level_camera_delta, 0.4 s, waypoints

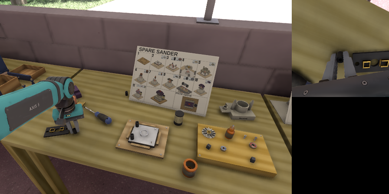R -312 573 512, 0 100 0, -94 0 -35, 15. Camera 1434, 1 60 80, 100 -1 0

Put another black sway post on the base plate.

R518461497500500500485
